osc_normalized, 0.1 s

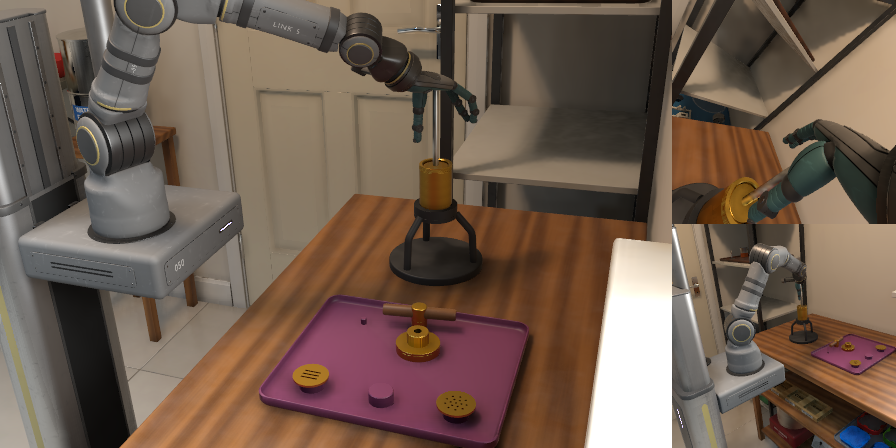R 556 212 249, 17 15 -98, 74 64 22, 81, tips 12 -10 103, 17 86 105, 3 89 106. Base. Camera 856 -967 636, -36 84 -42, 93 37 -5

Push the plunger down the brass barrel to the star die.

[-0.010, -0.014, -0.065, -0.025, 0.030, 0.000, -1.00, 0.000, 0.000, 0.000, 0.000, 0.000, 0.000, 0.000, 0.000, 0.000, 0.000, 0.000, 0.000]
